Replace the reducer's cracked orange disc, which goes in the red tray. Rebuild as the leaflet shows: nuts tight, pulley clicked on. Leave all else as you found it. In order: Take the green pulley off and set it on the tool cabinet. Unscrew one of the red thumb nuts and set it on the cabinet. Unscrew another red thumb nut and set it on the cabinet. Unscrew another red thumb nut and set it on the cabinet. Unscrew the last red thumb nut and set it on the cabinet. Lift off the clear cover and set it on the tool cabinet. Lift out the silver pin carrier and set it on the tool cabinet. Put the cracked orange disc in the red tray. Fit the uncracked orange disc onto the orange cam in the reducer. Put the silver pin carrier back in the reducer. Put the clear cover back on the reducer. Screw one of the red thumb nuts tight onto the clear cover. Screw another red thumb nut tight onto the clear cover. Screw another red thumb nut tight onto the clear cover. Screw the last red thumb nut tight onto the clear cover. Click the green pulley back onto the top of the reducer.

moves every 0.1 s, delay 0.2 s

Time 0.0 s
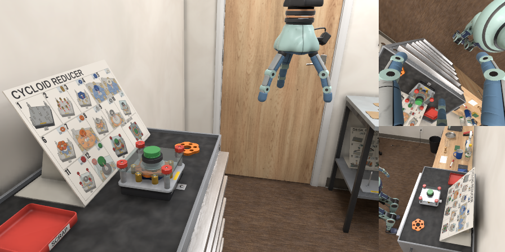C522 R556541416499600500496500400142t500418647i571541647m429541647e598474340

hold
R500497500
R499489500e501490500
R499481500e501480500
R498476500500500501500e502474501
R498479500e502475501
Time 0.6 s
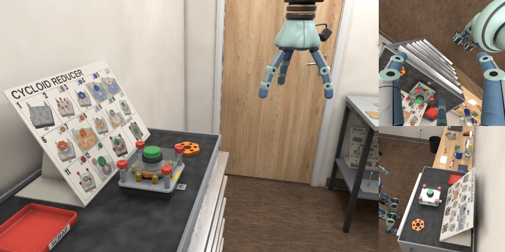C522 R556536416499600501496501400142t500418647i571541647m429541647e598471340

R501484500e502476502
R502492500500500499500e501484502
R501499500
hold
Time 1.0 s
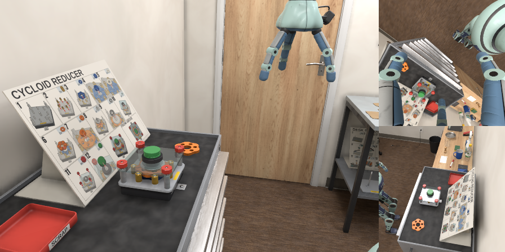C522 R556529416499600500496500400142t500418647i571541647m429541647e599461340

hold
hold
hold
B506501493
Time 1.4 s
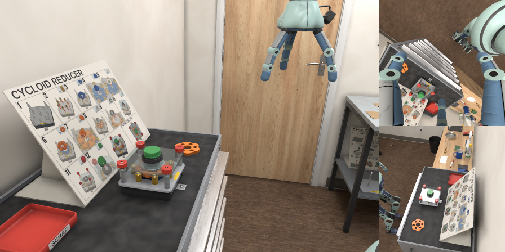C522 R556529416499600500496500400142t500418647i571541647m429541647e599461340

B519503477
B534505459
B544506448
B547506445
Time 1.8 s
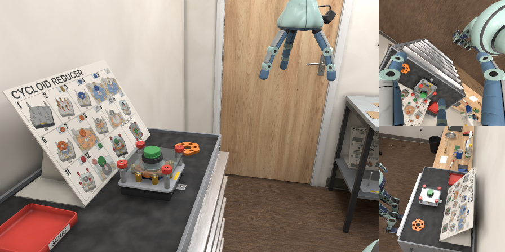C522 R553529419499600500488500401142t500418647i571541647m429541647e591461339

B542505450
B528503466
B512501485
hold
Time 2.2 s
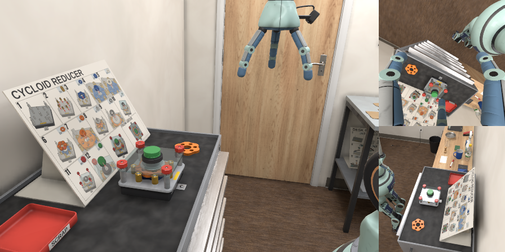C522 R546529424500600500475500403142t500418647i571541647m429541647e573461340

hold
hold
hold
hold
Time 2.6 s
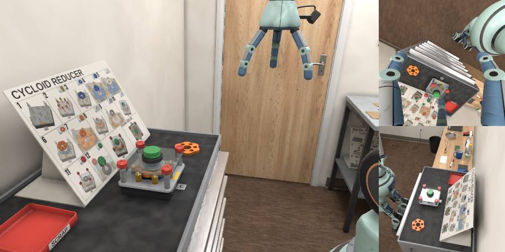C522 R548529424499600501475500403142t500418647i571541647m429541647e573461340

hold
hold
R490503498500502500500t500512500i490494500m510494500
R477508497500505499500
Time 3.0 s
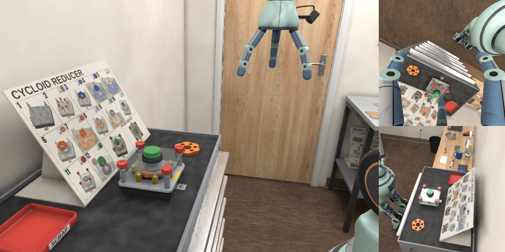C522 R547529424499600501475500403142t500418647i571541647m429541647e573461340

R465512495499507499500t500511500i491495500m509495500
R458514494500508500500t500507499i491495499m509495499
R455516493500509500500t500506500i491495500m509495500
R453517492500510501500t500505500i491495500m509495500
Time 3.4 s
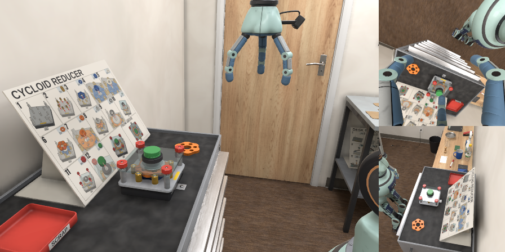C522 R534534422501600500466500406120t500432647i559534647m441534647e572461344

R453517493500510501500t500506500i490494500m510494500
R453516493500509501500t500507500i490494500m510494500
R453516494500509501500t500508500i490494500m510494500
R453517493500510501500t500508500i490494500m510494500
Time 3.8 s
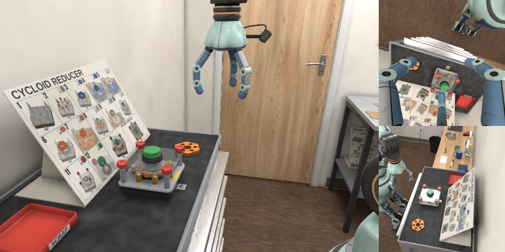C522 R513541419501600500453501412097t500440647i547527647m453527647e566462352

R453517493500510501500t500508500i490494500m510494500
R454518493500509501500t500508500i489494500m511494500
R455522494500509501500t500508500i495498500m505498500
R458527494500509501500t500511500i495497500m505497500
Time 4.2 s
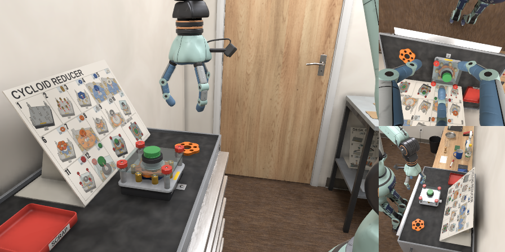C522 R493549416501600500441501419072t500449647i535520647m465520647e555466359

R465532495500507501500t500512500
R472534496500506501500t500504499i494496498m507496498
R481529498500504501500t500516495i477487491m523487491
R488522498500503501500t500506499i493496498m507496498
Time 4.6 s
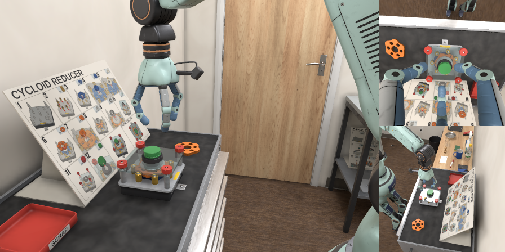C522 R477562413501600500432501426056t500461647i530517647m470517647e544472365

R495511499t500517495i484491493m516491493
R499503500t500495502i513507504m487507504
Rt500494502
Ri514508505
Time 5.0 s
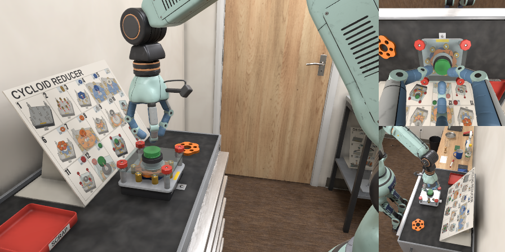C522 R474568413500600500430500428034t500471644i520511643m480511643e540474366

hold
hold
hold
R500507500
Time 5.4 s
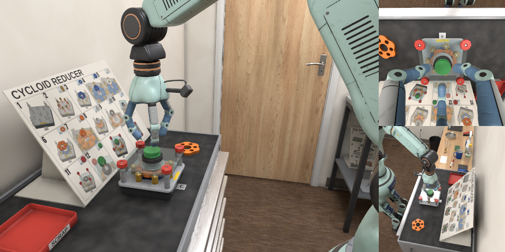C522 R474568413500600500430500428053t500465646i530517647m470517646e540474366

R500515499501500501500
R500518499
R500517499
R500513499
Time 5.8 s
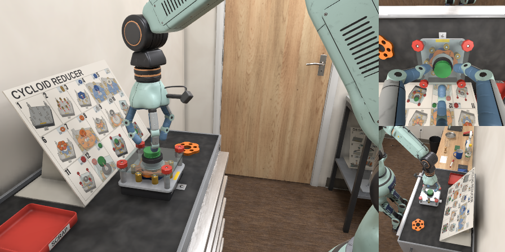C522 R474573413499600501430500428053t500465646i530517647m470517646e539474367

R500509499
R500504499
hold
R500500500
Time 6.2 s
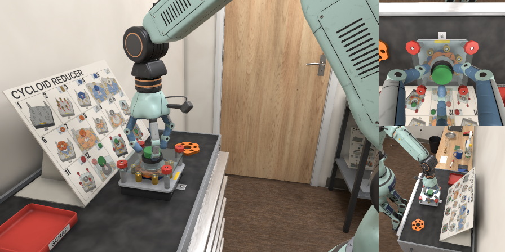C522 R474577413499600501430500428053t500465646i530517647m470517646e538475367

hold
Rt500505500i496498500m504498500
Rt500510500m508495500
Ri496498500
Rt500504500i496498500m504498500
Rt500499500i496498500m500501500
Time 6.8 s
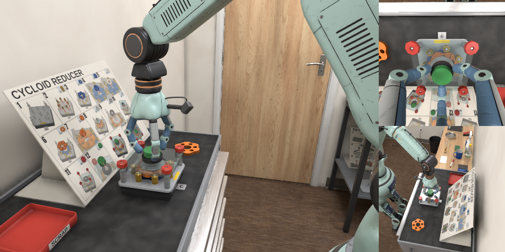C522 R474577413499600501430500428043t500472646i527516647m474514646e538475367

Rt500501500i498499500m501500500
Rt500509497i490494496m511494496
Rt500518493i480489490m521487490
Rt500521491i476486487m526485486
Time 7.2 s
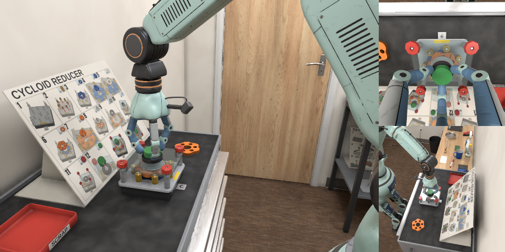C522 R474577413499600501430500428038t500474646i524514646m476514646e538475367

R500495500500505500500t500519492m524486487
R500490500500511500500t500517493i479488489m522488488
R500483499500520500500t500517492i478488488m523487487
R499482496500529500500t500516492i479489489m522488488
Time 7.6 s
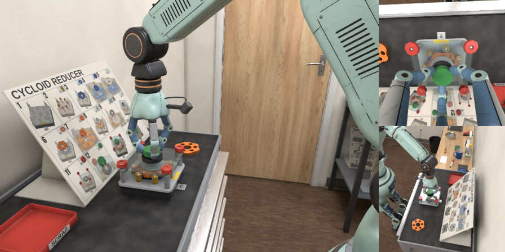C522 R474574413500600501423500437033t500477646i522512645m479512646e539475367

R497487488500538500500t500516493
R495495478500543500500
R493503471500545500500
R492508468500547500500
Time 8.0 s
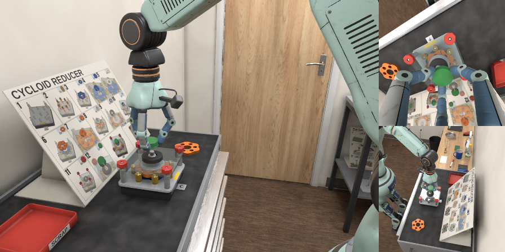C522 R473570406500600501401500490033t500477645i522513645m479513646e541473364

R492511468500547500500
R492513469500546501500
R493512472500542501500
R494511476499537500500
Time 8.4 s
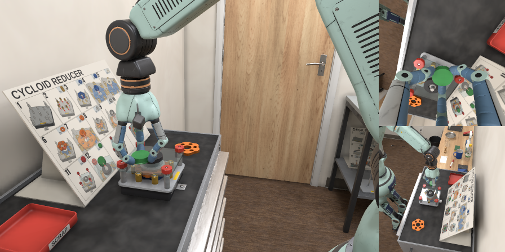C522 R469575392500600501417499556033t500477645i522513645m479513646e539472359

R496514481499534500500
R496518485500533501500
R496523486500536501500
R497529485500540500500
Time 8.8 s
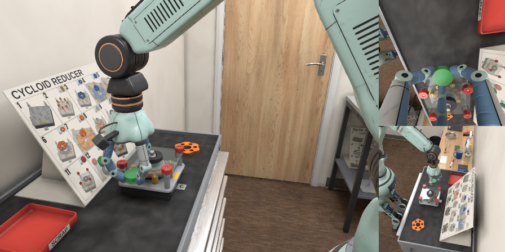C522 R467582384500600501456499590033t500477645i522513645m479513646e537473357

R497532488500533500500
R498533491500522501500
R499526496500511501500
R500516499
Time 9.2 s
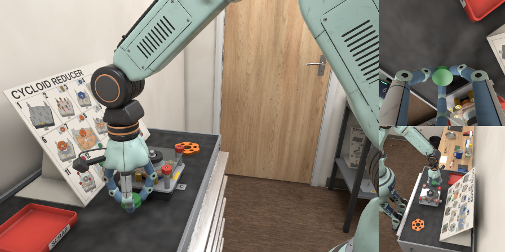C522 R466596379500600501497499600033t500477645i522513645m479513646e530477358

R500507500
hold
hold
Rt500512495i484492493m517491492
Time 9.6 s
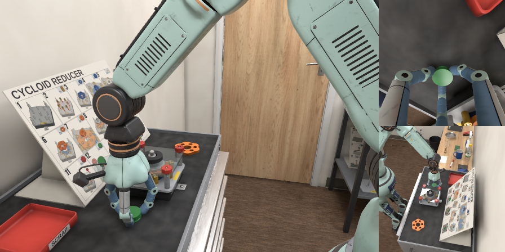C522 R466599379500600500498500600033t500477646i522513646m479513646e528479358

Rt500504499i494497498m506497498
Rt500499500i501500500m499500500
Rt500497500i502501500m497501500
Rt500495500i504502500m496502500
Rt500492500i506504500m494503500
hold
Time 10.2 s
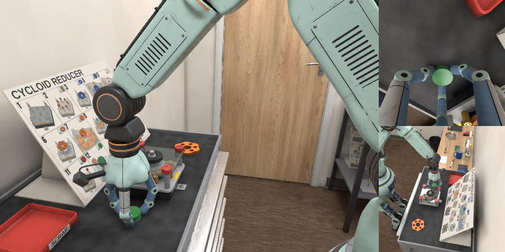C522 R466599379500600500498500600040t500473646i525514646m476514646e528479358

hold
hold
R500499500
Ri500500501
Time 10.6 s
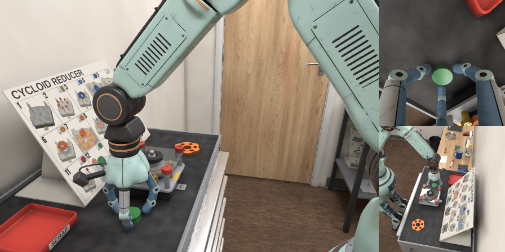C522 R466599379500600501498499600052t500467646i530517646m471517646e528479358

Ri499499501
R500497500
R501487501500502500500t500500501
R502474503500505500500
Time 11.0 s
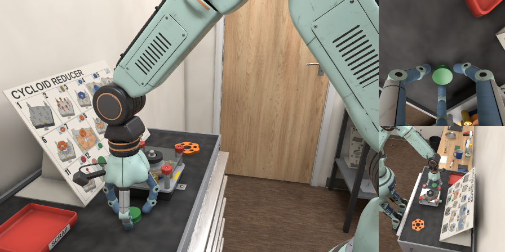C522 R465598379500600501498499600051t500467646i530517647m471517646e529479358

R506463511500515500500
R511458519500526500500
R513460524500531500500
R513467524500532500500
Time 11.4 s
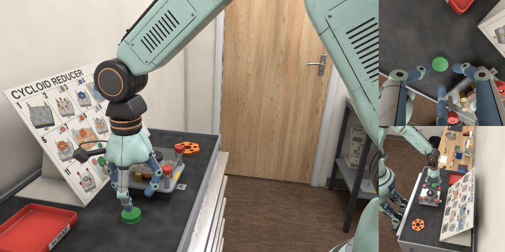C522 R469581385499600500526500597051t500467647i529516647m471517646e537473357

R514477524500534499500
R515485526500536499500
R518490531500542500500
R520492536501548500500
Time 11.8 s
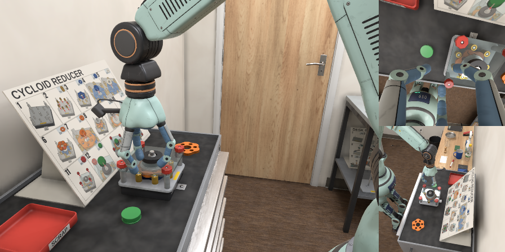C522 R475572396499600500571500570051t500467647i529516647m471517646e544470358

R521495537500550499500
R521498536500549499500
R521501537501549500500
R519505535501547500500
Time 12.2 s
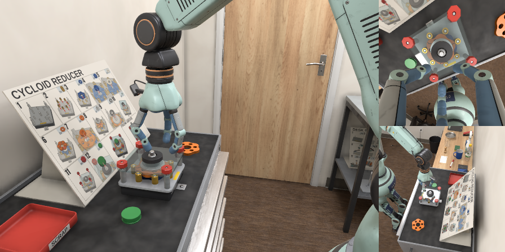C522 R484570410500600499599500512051t500467647i529516647m471517646e547470363

R514514526501536500500
R510522517501524499500
R505520508501511499500
R501515502500503500500
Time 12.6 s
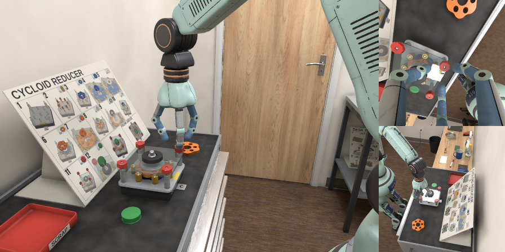C522 R490575422500600500591500459051t500467647i529516647m471517646e546472368

R500508499
R500503499500500500500
hold
hold
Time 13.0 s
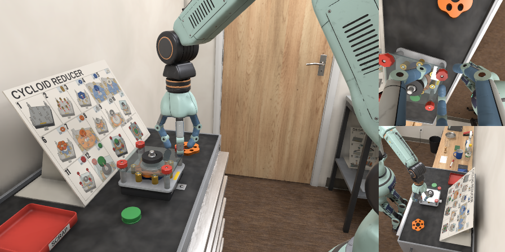C522 R491580423500600500590500456051t500467647i529516647m471517646e545473370

Rt500507500i494497500m504497501
Rt500513500i489494500m510494501
Rt500513499i489494499m510494500
Rt500506499i490494499m511494499
Rt500505500i495497500m506497500
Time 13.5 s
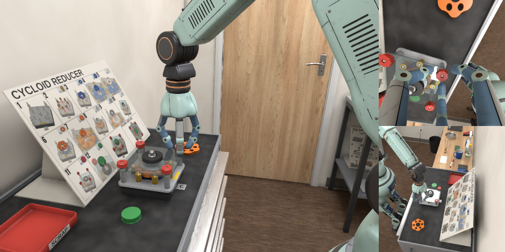C522 R491580423500600500590500456032t500477647i521512647m478512647e545473370

Rt500501500i498499500m502499500
Rt500507497i491495495m508496495
R500500500t500511495i486492492m513493492
R500500500500496500500t500510495m512493493
R500499500500478500500t500512494i484491491m514492492
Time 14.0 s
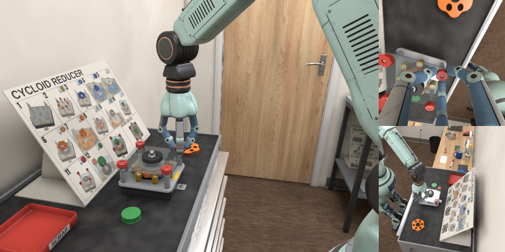C522 R491580423500600500590500456020t500482646i516509646m485509645e545473370

R500499500500458500500t500514493i481489489m517490490
R500499500500448500500t500516491i479487486m520489487
R500499500500446500500t500518490i476485484m523488485
R500499500500447500500t500521488i474484481m526486482
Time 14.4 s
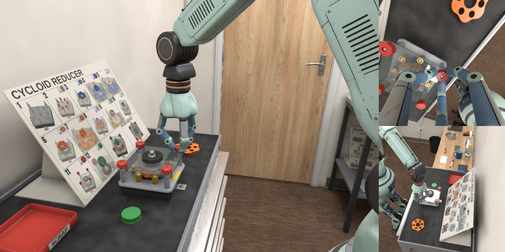C522 R491580423500600500600500507019t500482645i515509646m485508645e545473370

R500499500500446500500t500521488i473484480m527485481
R501499500500447500500
R501499500499447500500
R500499500499446499500
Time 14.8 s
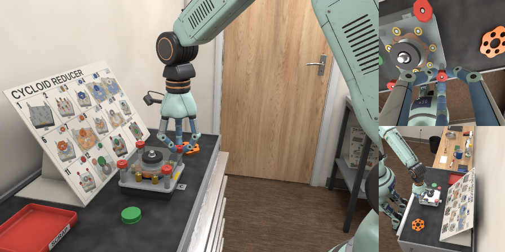C522 R491580423500600501572500570018t500483645i515509645m485508645e545473370

R500499500500446500500
R501499500500446500500
R501499500500446500500
R500499500499447500500
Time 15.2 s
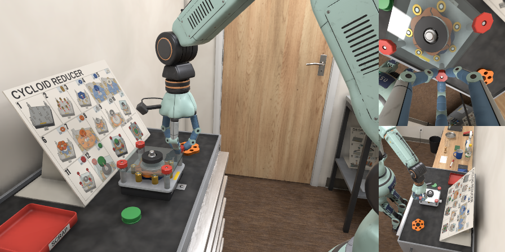C522 R491580423500600501499499600018t500483645i515509645m485508645e545473370

R501499500499445500500
R500499500500445500500
R500499500500446500500
R500499500500446500500
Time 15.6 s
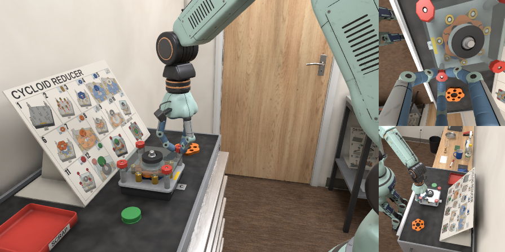C522 R491580423500600500428500569018t500483645i515509645m485508645e545473370

R500499501500447499500
R500499501500447499500
R500499500499447500500m527487481
R500499500499446500500
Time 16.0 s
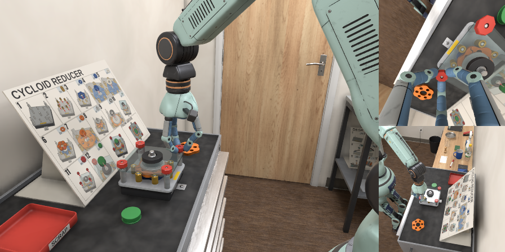C522 R491580423500600501400500496018t500483645i515508645m485508645e544473370

R500499500500446500500
R500499500500447500500
R500499500500447500500
R500499500500445500500
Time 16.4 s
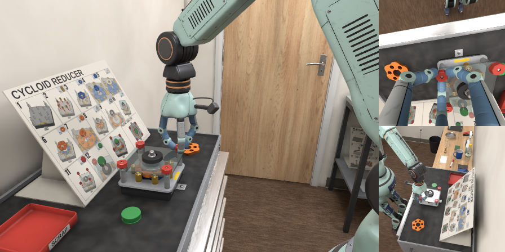C522 R491580423500600501434500425018t500483645i515508645m485508645e545473370

R500499500500445499500
R500499500499447499500
R500499500499451500500
R500499500500468500500
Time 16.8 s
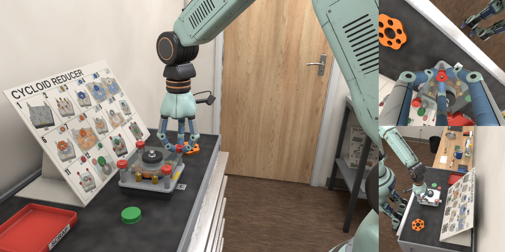C522 R491580423500600501508501400018t500483645i515508645m485508645e544473370

hold
R500499500500498500500t500519490i476486484m524488484
Rt500514493i481490489m519491489
hold
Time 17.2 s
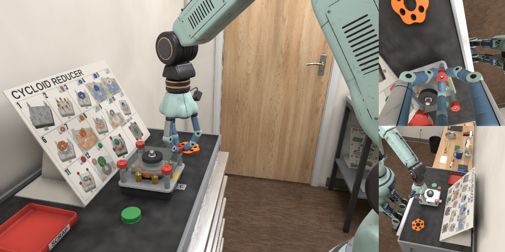C522 R491580423500600500545500411018t500483645i515508645m485508645e544473370

hold
hold
R500498500
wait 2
R501498500500501500500t500512494i484491491m516492491
R501498500500504500500t500504498i494497497m506497497
R500499500500513500500t500499500i501501500m499500500
R500499500500523500500t500497500i503502500m497501500
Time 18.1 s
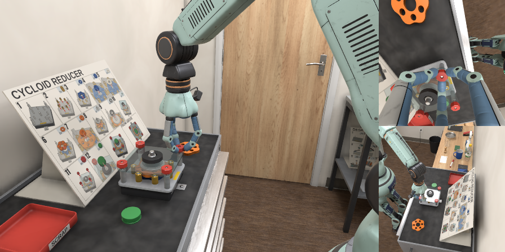C522 R491579423500600500540500408020t500482645i516509646m484509645e545473370

R501499500501536500500t500496500i503502500m497502500
R500499500501547500500
R500500500500551500500m499500500
R500500500500551500500i502501500m499500500
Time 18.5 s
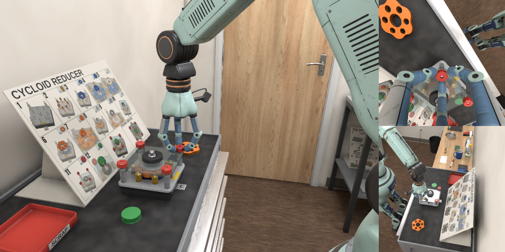C522 R491579423500600501484501401028t500478645i519511646m481511645e545473370

R500500500500552500500t500498500m498501500
R500500499500552500500t500497501i502501500m498501501
R500500500500552500500m498501501
R500500500501551500500m498501501
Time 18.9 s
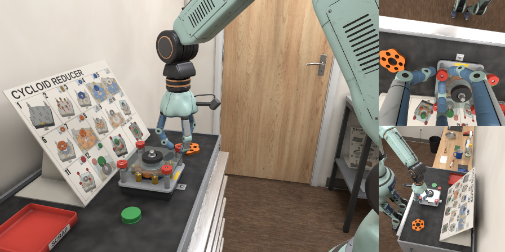C522 R491579423500600500425500434031t500476646i521512646m480512646e545473370

R500500500501552500500
R500500500500551500500
R500500500500552500500
R500500500500552500500
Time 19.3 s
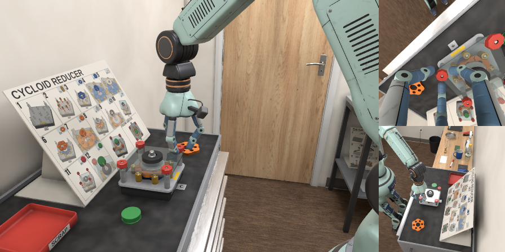C522 R491579423500600500401500514034t500475646i521512646m478513646e545473370

R500500500500552500500
R500500500501552500500
R500500500501552500500
R500500500501552500500
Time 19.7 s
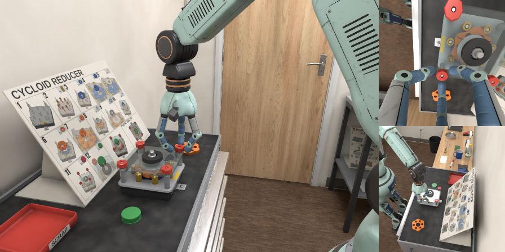C522 R491579423500600500432500573034t500475646i521512646m478513647e545473370

R500500500500552501500
R500500500500551501500
R500500500500552500500
R500500500501552500500
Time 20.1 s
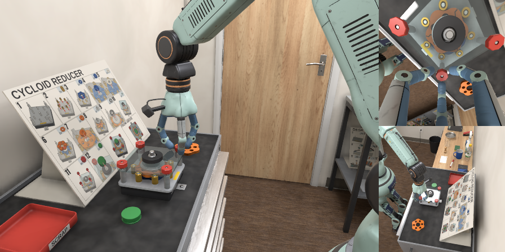C522 R491579423500600500512500599034t500475646i521512646m478513647e545473370

R500500500501552500500
R500500500500551500500
R500500500500551500500
R500500500501552500500
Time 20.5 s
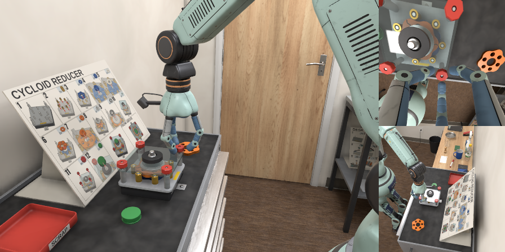C522 R491579423500600500578500562034t500475646i521512646m478513647e545473370

R500500500501552500500
R500500500500552500500
R500500500500552500500
R500500500501548500500
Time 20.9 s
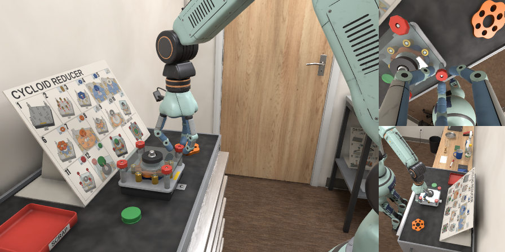C522 R491579423500600500599500489034t500475646i521512646m478513647e545473370

R500500500501531500500
R500500500500511500500
R500500500
hold
